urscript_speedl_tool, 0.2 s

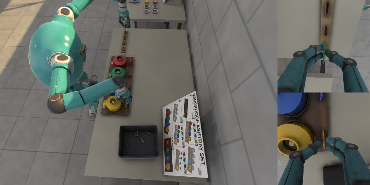R -101 904 422, 7 100 -1, 100 -7 -6, 10, tips 0 -13 146, 12 13 147, -12 13 147. L -131 874 1142, 0 100 0, -100 0 5, 0, tips 0 9 145, 12 -6 147, -12 -7 146. Base. Camera 992, -1 88 47, 100 1 0

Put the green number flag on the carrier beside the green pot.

speedl(in_tool([-0.113, -0.147, -0.102, 0.18, 0.01, 0.00]), a=5) # right
rq_move(220) # right
set_thumb([0.000, 0.000, 0.000]) # right
set_index([0.000, -0.005, 0.000]) # right
set_middle([0.000, 0.000, 0.000]) # right
speedl(in_tool([0.267, -0.043, -0.024, 0.00, 0.00, 0.00]), a=5) # left
rq_move(255) # left
set_thumb([0.000, 0.000, 0.000]) # left
set_index([0.000, 0.000, 0.000]) # left
set_middle([0.000, 0.000, 0.000]) # left
set_base([0.000, 0.000, 0.00])
